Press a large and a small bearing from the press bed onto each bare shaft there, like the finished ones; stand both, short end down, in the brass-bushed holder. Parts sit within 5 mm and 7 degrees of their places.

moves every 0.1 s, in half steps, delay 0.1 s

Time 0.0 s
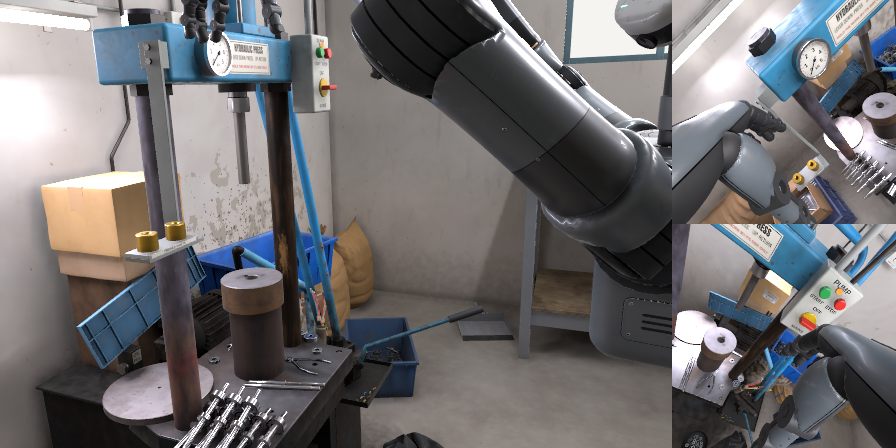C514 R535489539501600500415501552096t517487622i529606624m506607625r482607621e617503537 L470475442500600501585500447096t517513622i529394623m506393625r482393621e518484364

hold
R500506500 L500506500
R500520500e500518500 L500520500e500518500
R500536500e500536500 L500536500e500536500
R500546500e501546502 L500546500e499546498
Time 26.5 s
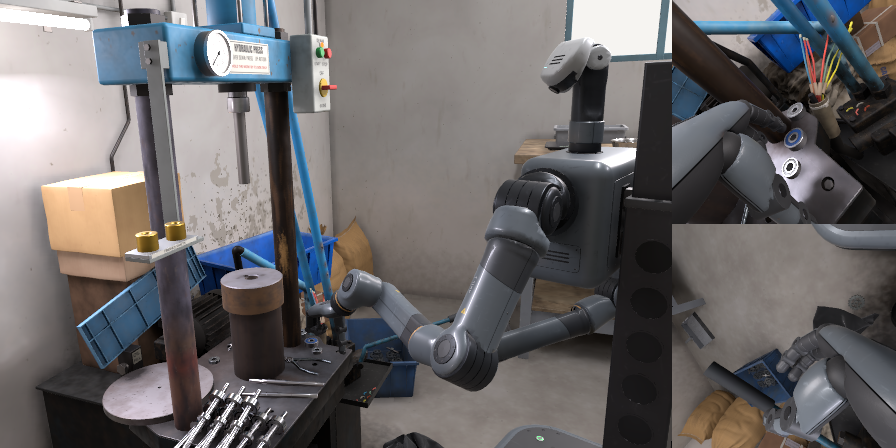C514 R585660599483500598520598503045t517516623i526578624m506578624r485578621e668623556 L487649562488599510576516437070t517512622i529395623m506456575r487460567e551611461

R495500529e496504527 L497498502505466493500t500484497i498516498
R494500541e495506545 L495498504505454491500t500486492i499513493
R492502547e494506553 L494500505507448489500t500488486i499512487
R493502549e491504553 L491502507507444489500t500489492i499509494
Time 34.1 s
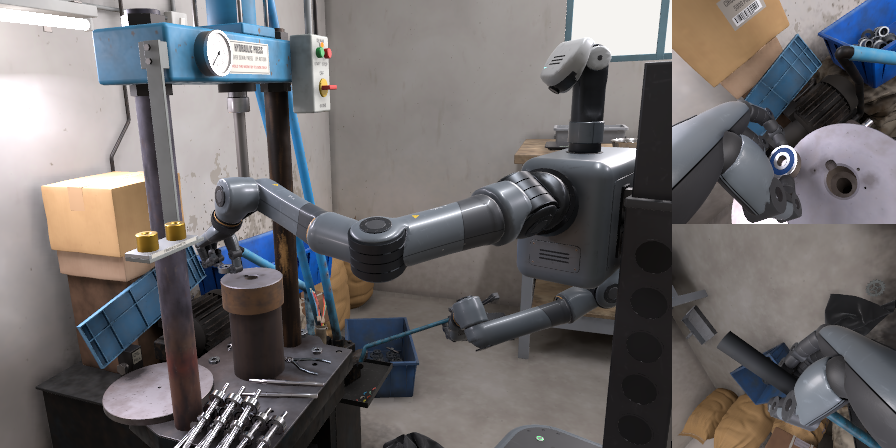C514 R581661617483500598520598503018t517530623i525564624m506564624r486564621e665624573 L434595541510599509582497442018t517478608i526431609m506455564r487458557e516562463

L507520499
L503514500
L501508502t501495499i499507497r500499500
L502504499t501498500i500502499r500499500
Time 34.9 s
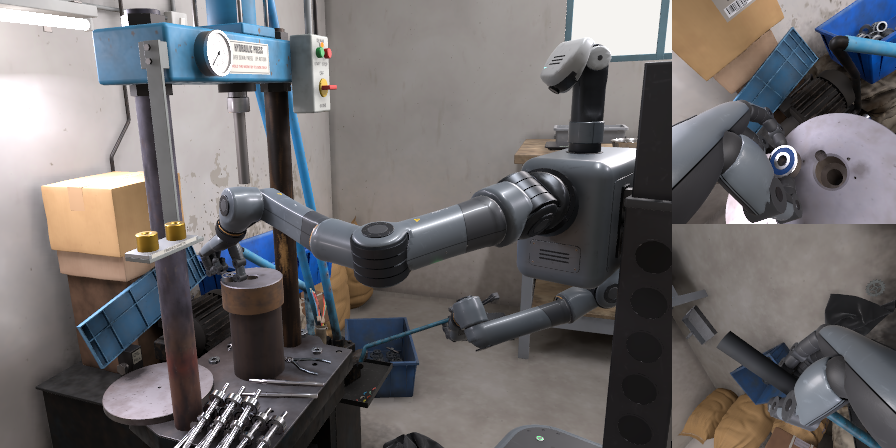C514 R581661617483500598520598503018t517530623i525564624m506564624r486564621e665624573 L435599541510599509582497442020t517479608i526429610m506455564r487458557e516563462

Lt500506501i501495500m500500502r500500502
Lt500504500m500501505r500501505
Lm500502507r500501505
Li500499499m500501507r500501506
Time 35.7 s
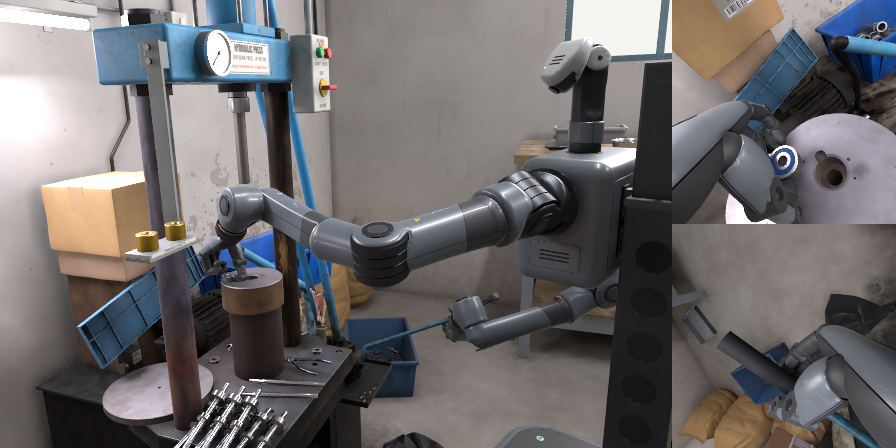C514 R581661617483500598520598503018t517530623i525564624m506564624r486564621e665624573 L435599541510599509582497442026t517483607i527424609m506456574r487460566e516563462

hold
L500498500
L500492500
L501486502
L510476502498498501500
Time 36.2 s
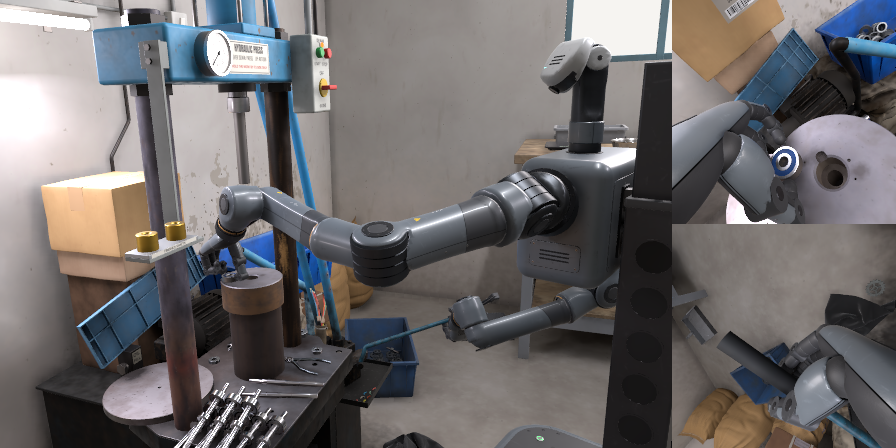C514 R581661617483500598520598503018t517530623i525564624m506564624r486564621e665624573 L435597541510599509582497442026t517483607i527424609m506456574r487460567e516562462

L522470505497494505500t500498500i500503500
L542470510493490508500i500502500r500500499
L561476515490486510500t500496500i500504499m500500498r500500498
L577482520490484513500t499500500i500501500m500500501r500500499
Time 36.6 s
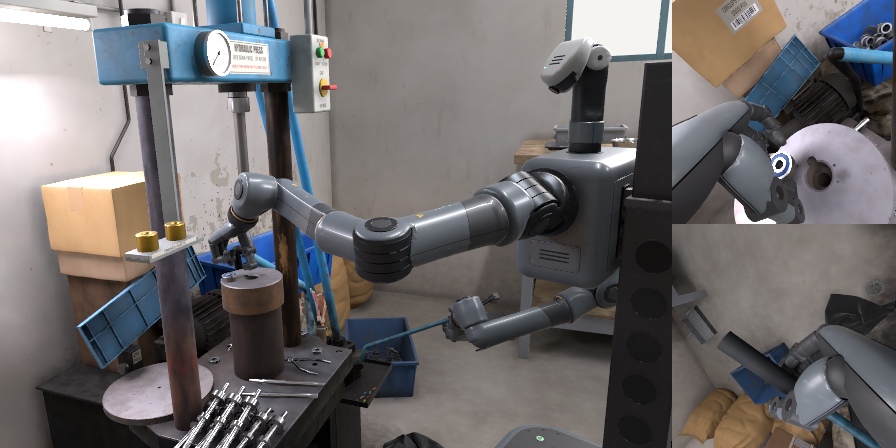C514 R581661617483500598520598503018t517530623i525564624m506564624r486564621e665624573 L444591543504600505586499449023t518481607i526426608m506456574r487460566e518559458

L587488522488484514500t500497500i500503500m500500499
L592496526491488515500t500501500i500500501m500500501r500500501
L592508529493490513500
L589528528493494511500t500501500
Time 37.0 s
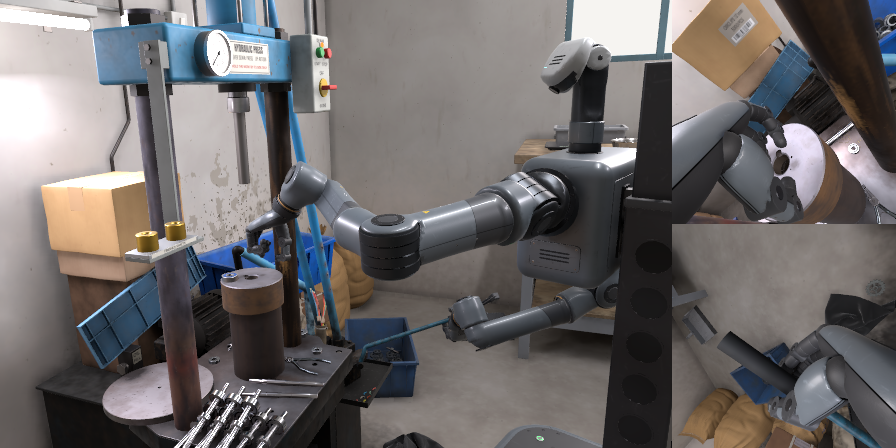C514 R581661617483500598520598503018t517530623i525564624m506564624r486564621e665624573 L460590548494600498590505457021t517480607i526428609m506456574r487460566e519558454

L584544528495496507500i500499500
L574560522498496504500
L567572516503494500500e505534503
L557582508506488498500e508538501
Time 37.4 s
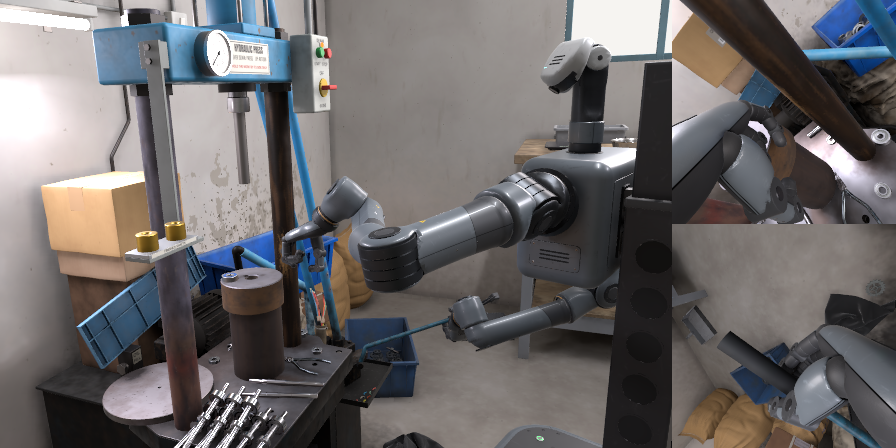C514 R581661617483500598520598503018t517530623i525564624m506564624r486564621e665624573 L479603554488599496592509461022t517481607i526427609m506456575r487460566e520565455

L551586503507484497500
L547590504509482498500
L542590507509480498500
L530592515506480498500
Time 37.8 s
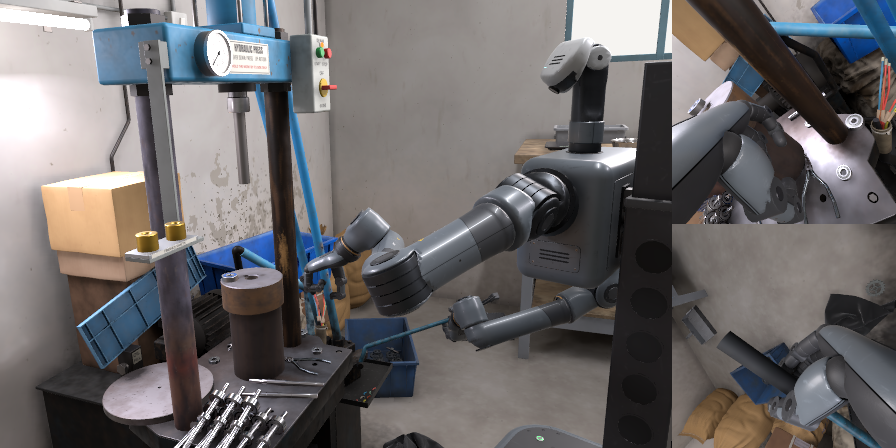C514 R581661617483500598520598503018t517530623i525564624m506564624r486564621e665624573 L488620555490599500596510473022t517481607i526427609m506456575r487460566e522573456

L513592523502482499500
L490588529499484496500e505548547
L468580531498486491500e500534551
L458572524498490488500e499526544
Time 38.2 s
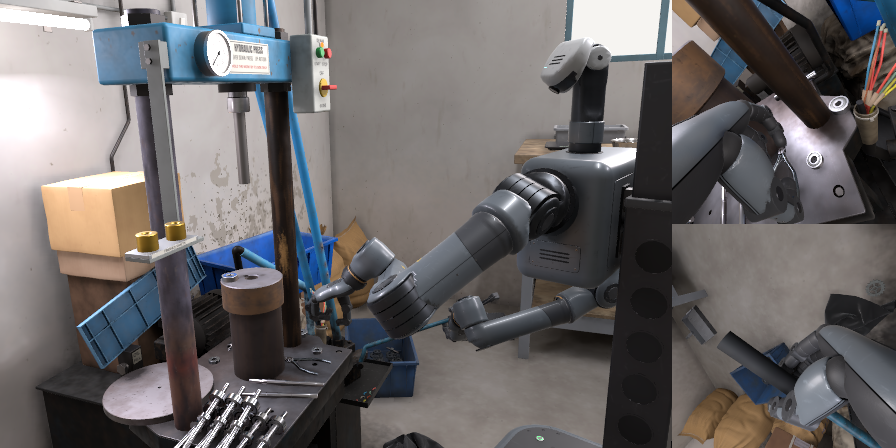C514 R581661617483500598520598503018t517530623i525564624m506564624r486564621e665624573 L487641561494600500599506487022t517481607i526427609m506456575r487460566e525588467

L460562517500492487500e500520536
L472542510
L485524504500498497500
L496510501
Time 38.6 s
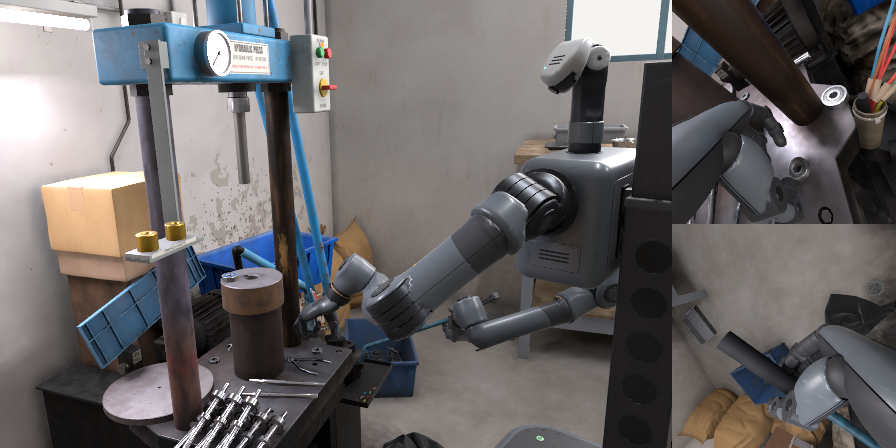C514 R581661617483500598520598503018t517530623i525564624m506564624r486564621e665624573 L481651563500600499600500491022t517481607i526427609m506456575r487460566e525591472

L498502501
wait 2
L500500500
L500508500
L500518500
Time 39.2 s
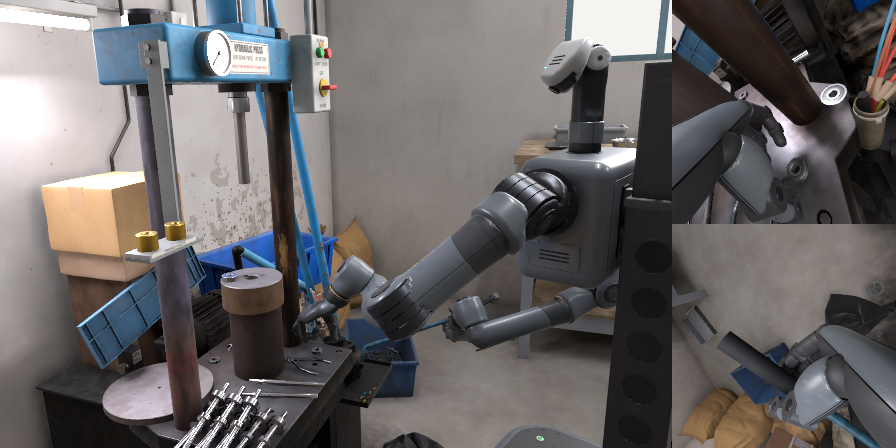C514 R581661617483500598520598503018t517530623i525564624m506564624r486564621e665624573 L481652563500600500600500491022t517481607i526427609m506456575r487460566e525592472

L498522501
L498522501
L499516498
L502508499
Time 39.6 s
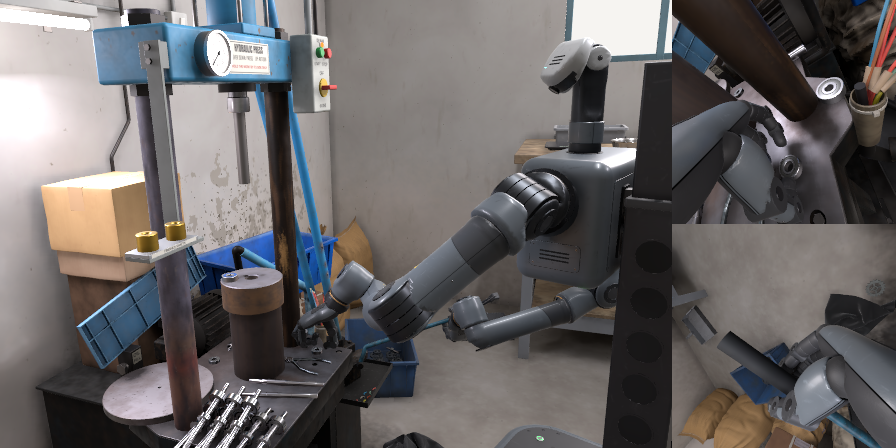C514 R581661617483500598520598503018t517530623i525564624m506564624r486564621e665624573 L481656563500600499600500491022t517481607i526427609m506456575r487460566e526593473

L500504500
L500502500t500498500i500503500
Lt500495500i500505500
hold
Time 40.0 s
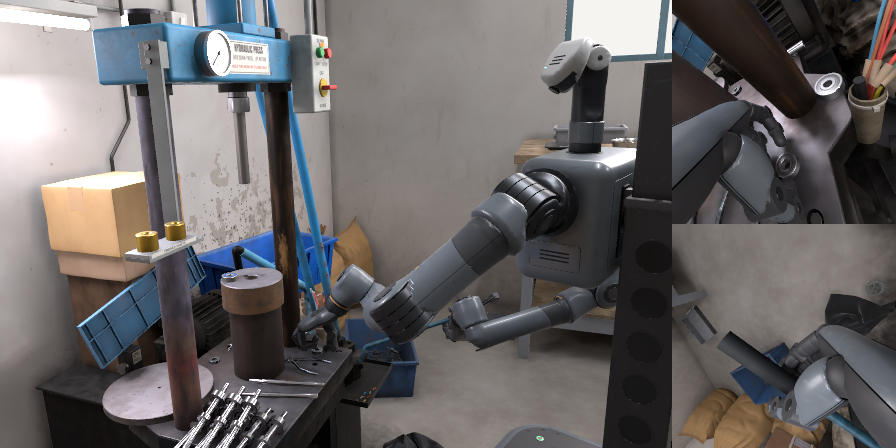C514 R581661617483500598520598503018t517530623i525564624m506564624r486564621e665624573 L480657563500600500600500491022t517480607i526427609m506456575r487460566e526594473

L500500500i500505500
Lt500498500i500505500
Li500505500
Lt500498500i500505500
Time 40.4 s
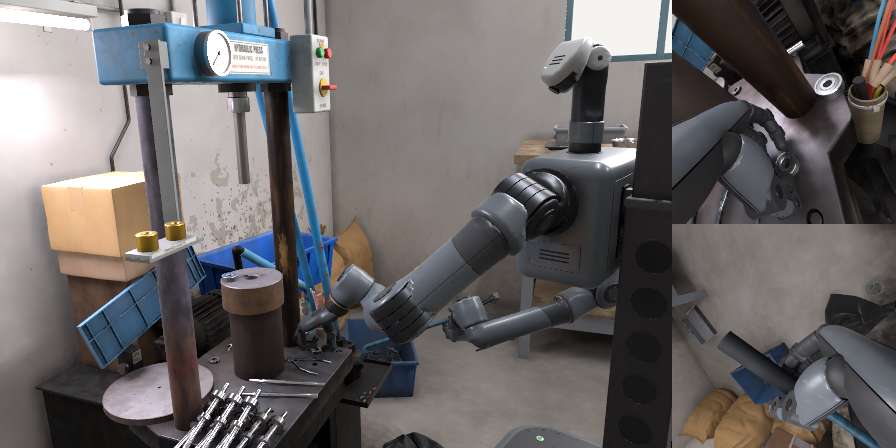C514 R581661617483500598520598503018t517530623i525564624m506564624r486564621e665624573 L481657563500600500600500491013t517475607i526434609m506456575r487460566e526594473

Lt500501500i500501500
Lt500499500i500502499m500500499
L500502500t501497499i500503498m500500497r500500497
hold
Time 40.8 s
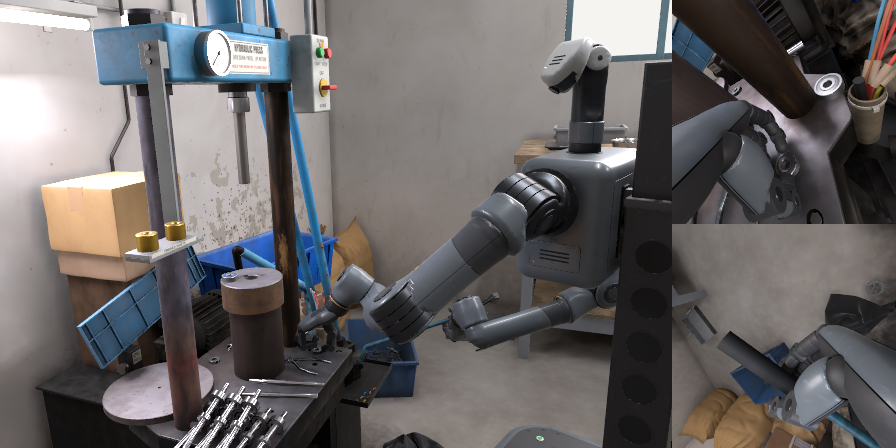C514 R581661617483500598520598503018t517530623i525564624m506564624r486564621e665624573 L481657563500600500600500491012t517475608i525436609m506456573r487460566e526594473

Lt500496499i499504499m500500497r500500497
L502504499m500500497r500500497
Lm500500497r500500497
Li500505498m500500497
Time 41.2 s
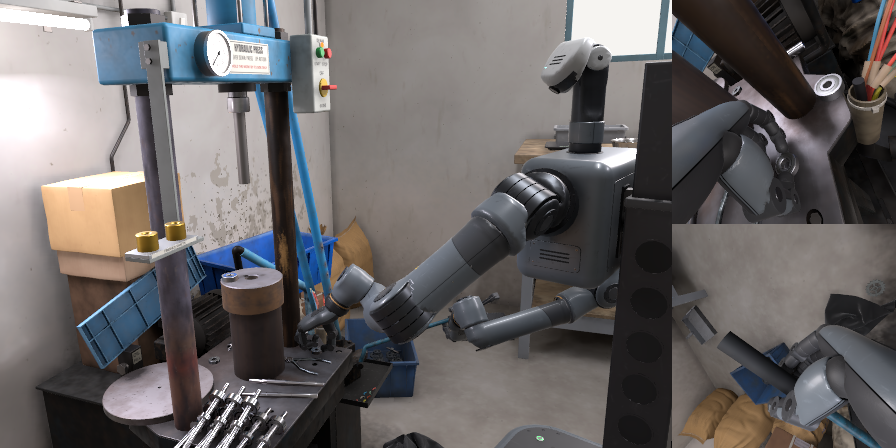C514 R581661617483500598520598503018t517530623i525564624m506564624r486564621e665624573 L481657563500600500600500491011t517474607i526436609m506456570r487460562e526594473

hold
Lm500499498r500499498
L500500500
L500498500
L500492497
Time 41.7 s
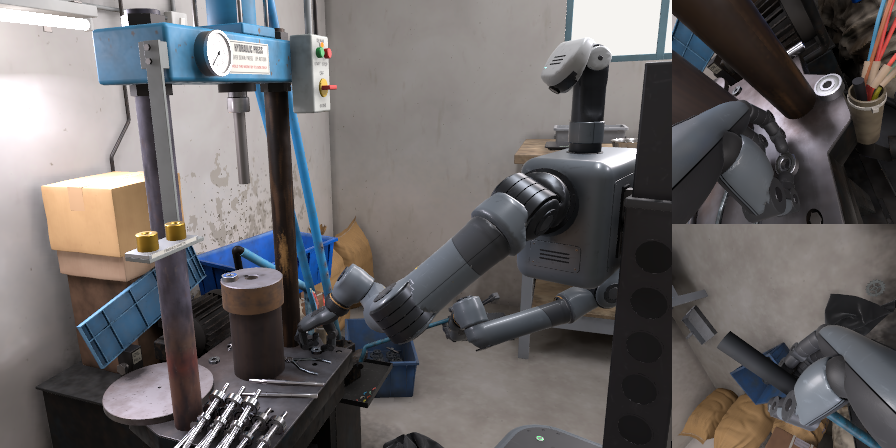C514 R581661617483500598520598503018t517530623i525564624m506564624r486564621e665624573 L481657563500600500600500491011t517474608i526436609m506456567r487459559e526594473

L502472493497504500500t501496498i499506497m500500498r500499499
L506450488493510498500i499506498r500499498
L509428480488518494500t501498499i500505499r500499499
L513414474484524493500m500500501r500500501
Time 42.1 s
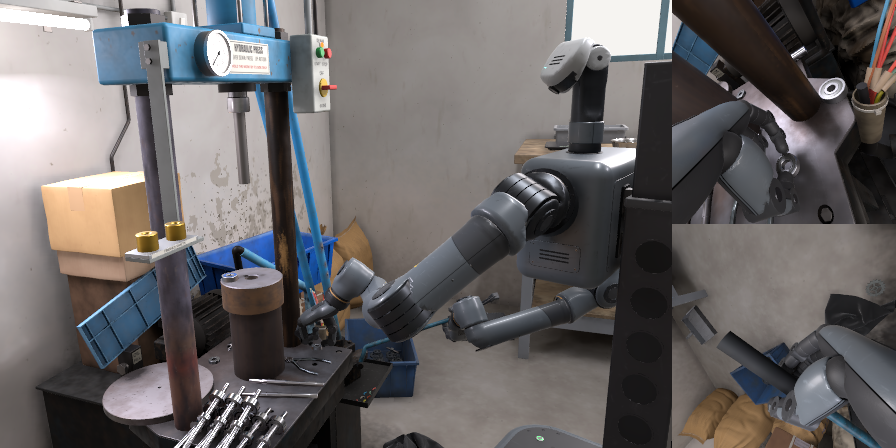C514 R581661617483500598520598503018t517530623i525564624m506564624r486564621e665624573 L481651562501600497599499488011t517473608i525436609m506455565r487458558e525591471

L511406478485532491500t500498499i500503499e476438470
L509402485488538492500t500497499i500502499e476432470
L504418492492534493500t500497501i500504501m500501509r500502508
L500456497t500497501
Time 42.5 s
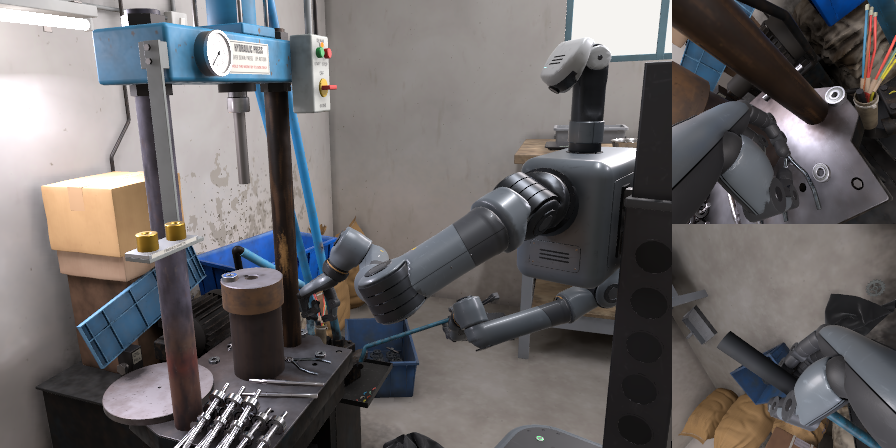C514 R581661617483500598520598503018t517530623i525564624m506564624r486564621e665624573 L484632557504599487594492466005t518470606i525442607m506455566r487458559e520579464

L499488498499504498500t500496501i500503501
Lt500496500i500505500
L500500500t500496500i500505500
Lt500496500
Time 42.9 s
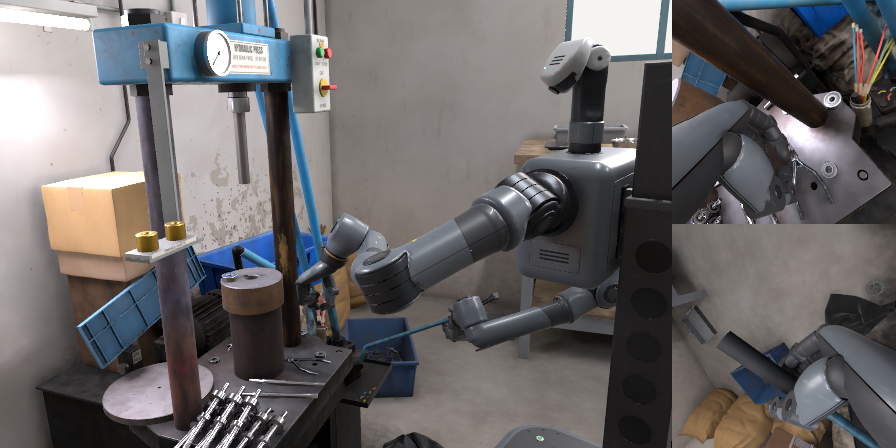C514 R581661617483500598520598503018t517530623i525564624m506564624r486564621e665624573 L484626556505599485591489459000t518465607i524447609m506456575r487460567e519575463

L500506500t500504500i501490500
L500522500501496504500t499511501i501484500
L500544503502492509500t500516501i502480500
L500570503503490510500t500513501i502486500
